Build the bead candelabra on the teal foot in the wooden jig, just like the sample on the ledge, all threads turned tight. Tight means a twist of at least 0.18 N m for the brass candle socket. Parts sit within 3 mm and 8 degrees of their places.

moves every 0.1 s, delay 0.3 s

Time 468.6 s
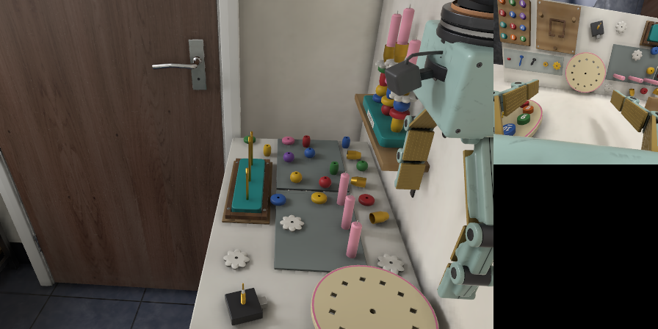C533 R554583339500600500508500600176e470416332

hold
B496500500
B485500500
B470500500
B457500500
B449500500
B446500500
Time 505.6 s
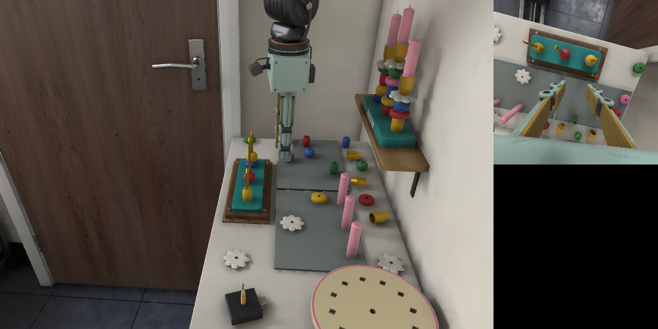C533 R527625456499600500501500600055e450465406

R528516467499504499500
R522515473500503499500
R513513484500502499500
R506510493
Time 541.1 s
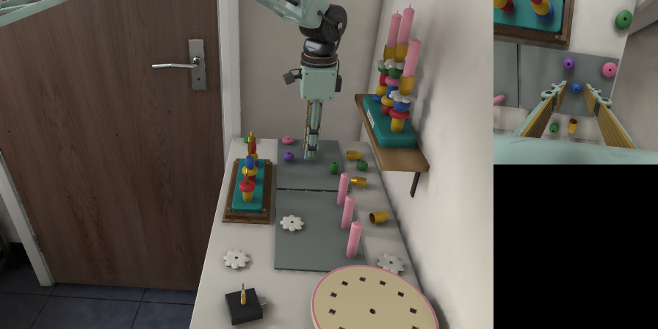C533 R543640488500600500508500600049e459506423

R500500500500500500477
hold
hold
hold
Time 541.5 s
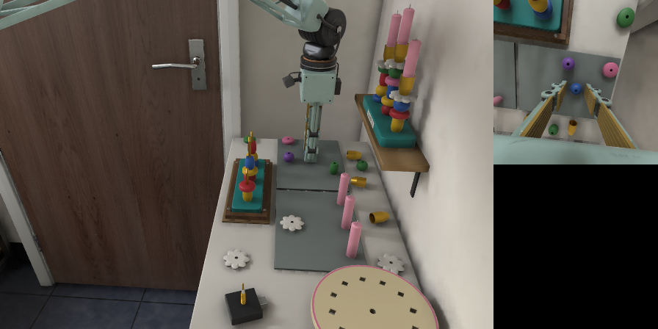C533 R543641488500600500508500600049e459506423

hold
hold
hold
R500500500500500500494
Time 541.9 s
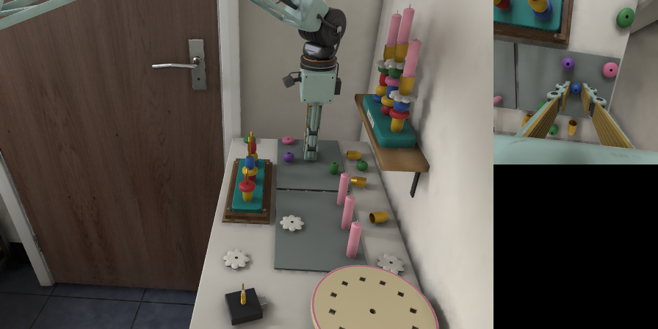C533 R543641488500600500508500600030e459506423

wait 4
R497488496
R493476490
R486467482
R481470476
R476470471
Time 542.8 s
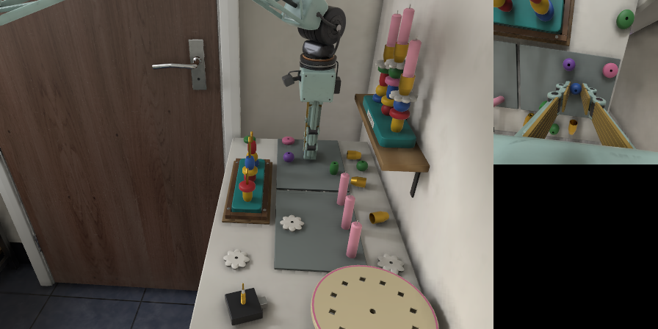C533 R541634486501600500508500600030e458499421

R474468468
R473468467
R474468467
R474469467
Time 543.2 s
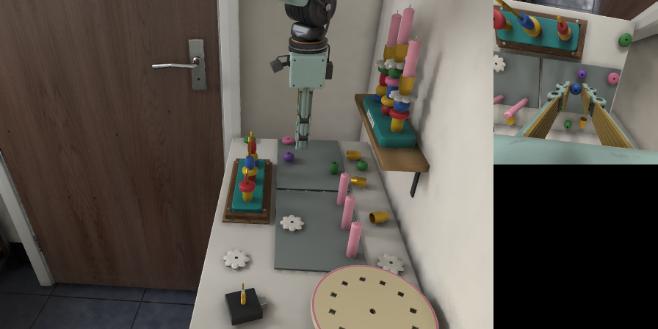C533 R531621473502600502508498600030e451475414

R474470467
R475473469
R476477470
R474480468
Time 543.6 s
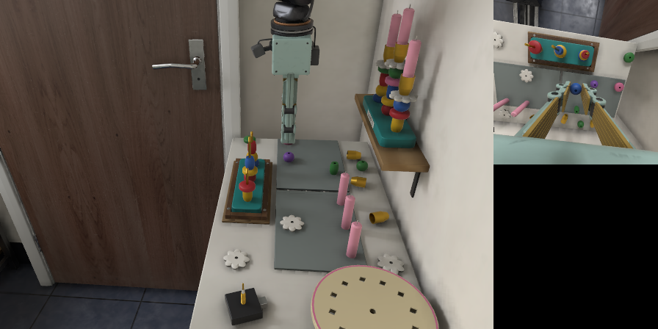C533 R521610460502600501508498600030e443454404

R472483466
R470490463
R471499463
R477508470
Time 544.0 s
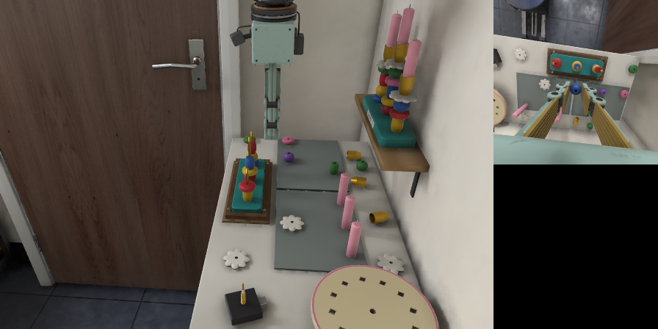C533 R510601446502600501508499600030e435439395

R484513480
R491518490
R495519495
R499518498
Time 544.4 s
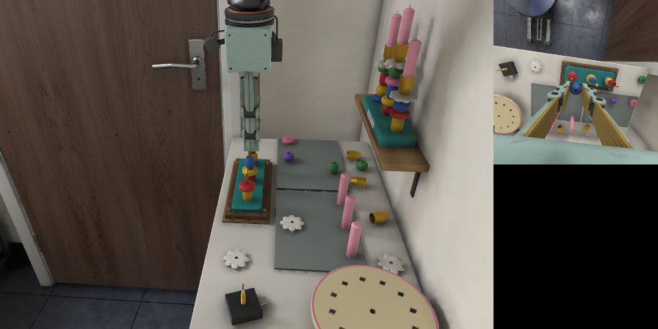C533 R500604433501600501508499600030e432432389

R500515499
R500509500
hold
R500499500
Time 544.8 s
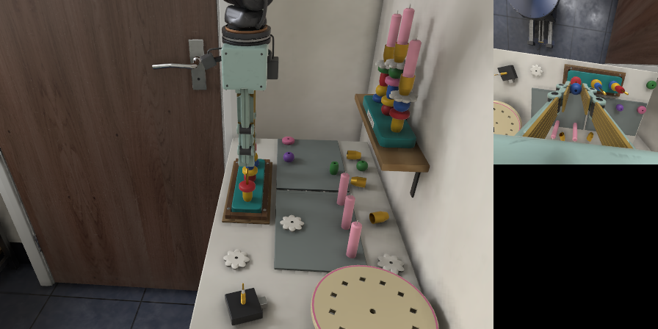C533 R499610432500600500508500600030e435436391

hold
R500501500
R500505500
R500510500
R500519501
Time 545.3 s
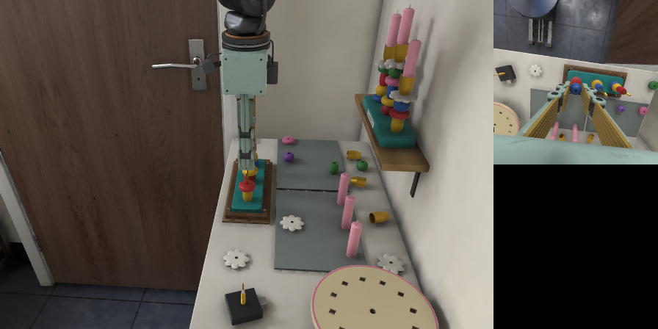C533 R499611432500600500508500600030e435436391

R500525500
R500525500
R500519500
R500510500
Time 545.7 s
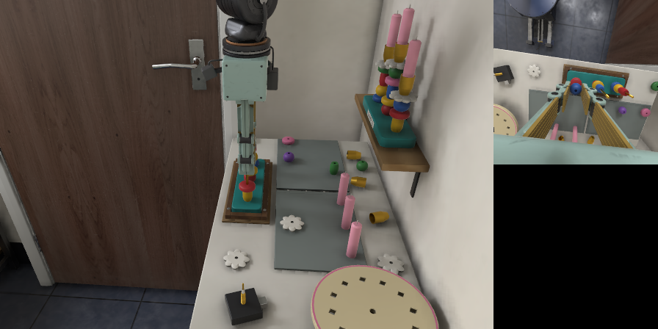C533 R499617432500600500508500600030e438441393

R500504500
hold
hold
R500500500500500500511
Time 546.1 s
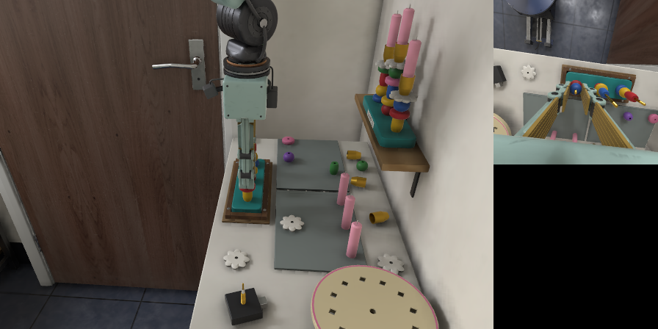C533 R499624432500600500508500600030e441444394

hold
hold
hold
hold
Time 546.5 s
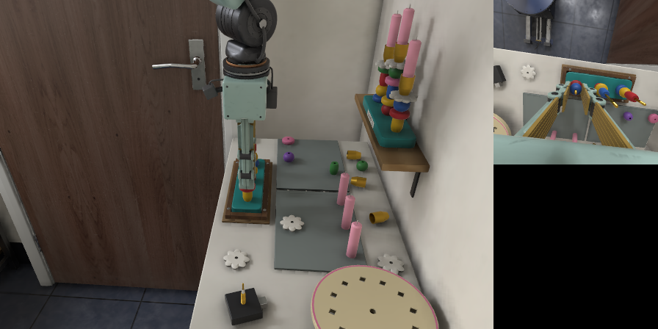C533 R499624432500600500508500600030e441444394

hold
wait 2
R489489501
R479478503
R475472509500501500500
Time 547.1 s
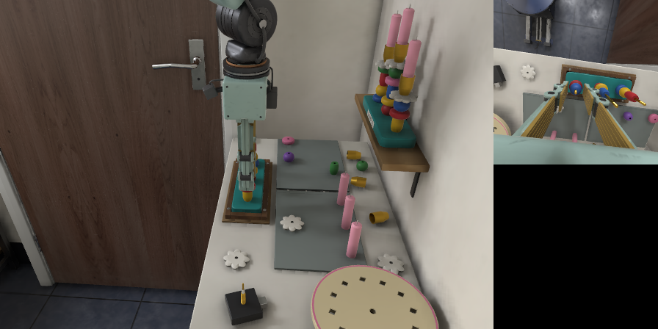C533 R499624432500600500508500600041e441444394

R480475518500502502514
R489482530501506505500
R499487541503509507500
R508495548503511509500
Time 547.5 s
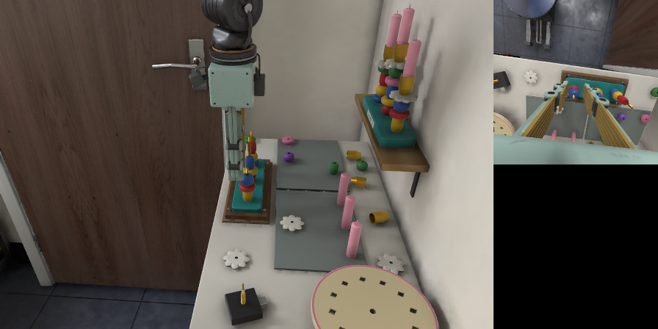C533 R491615435500600500509500600041e431435394

R511497552504511509500
R512499555505511508500
R513500554505511507500
R512502552505511507500
